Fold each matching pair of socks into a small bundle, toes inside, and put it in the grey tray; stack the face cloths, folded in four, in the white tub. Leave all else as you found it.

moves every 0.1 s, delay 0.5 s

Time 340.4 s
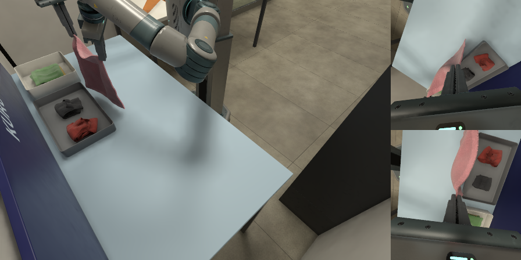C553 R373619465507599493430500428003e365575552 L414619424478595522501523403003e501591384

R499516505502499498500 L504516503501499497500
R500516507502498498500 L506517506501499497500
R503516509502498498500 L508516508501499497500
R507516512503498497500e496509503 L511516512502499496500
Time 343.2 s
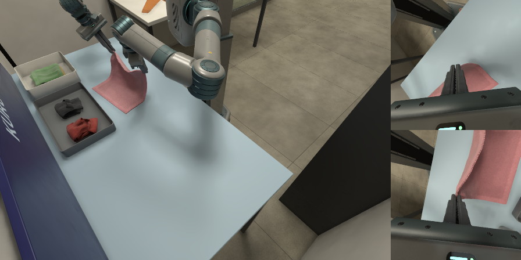C553 R397657496530593520440535428003e354600565 L444657457505591541515540410003e509607381

R509510511502500498500 L509510511502500498500
R506506508 L506506508501500499500
R504503505501500499500
hold
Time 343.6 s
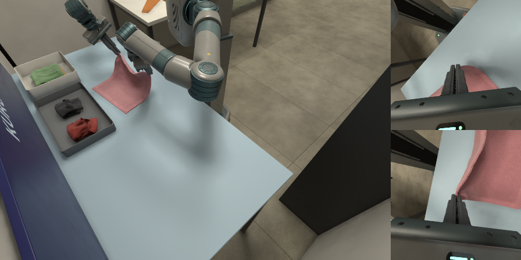C553 R400662501533591523441539430003e353603566 L447662461508590543517542411003e509609381

hold
hold
hold
hold
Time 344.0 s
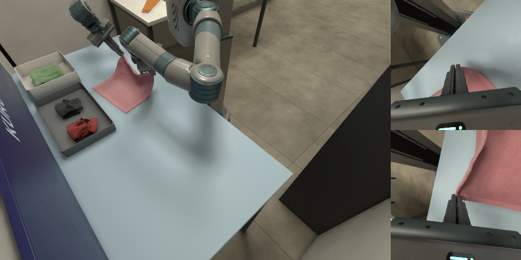C553 R403665504535590525442542430003e353606568 L450665464510589545519543412003e509611381

R496500496 L497500496
R492500491 L493500491
R486501485500499501500 L488501485
R483501481e505499483 L485501481
R480501477500498501500e507496478 L483501478499500499500
R478501475e508497476 L481501476
